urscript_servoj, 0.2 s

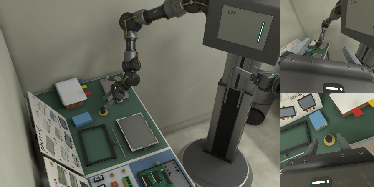R joints 21 66 -78 94 11 -59 -65, 419 -595 89, 49 -54 -68, -74 -67 0, 61. L joints 42 40 -23 126 -60 38 -130, 358 93 538, -35 -93 -9, -87 35 -35, 110. Torso joints 942. Base. Camera 1396 245 1244, -64 -40 -65, -52 85 -1
servoj([0.3685, 1.1546, -1.3567, 1.6380, 0.1975, -1.0345, -1.1389]) # right
rq_move(114) # right
servoj([0.7380, 0.6968, -0.4065, 2.2046, -1.0498, 0.6625, -2.2620]) # left
rq_move(0) # left
set_torso([0.942])
set_base([0.000, 0.000, 0.0000])

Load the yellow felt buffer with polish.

servoj([0.3679, 1.1498, -1.3584, 1.6301, 0.2007, -1.0311, -1.1402]) # right
rq_move(137) # right
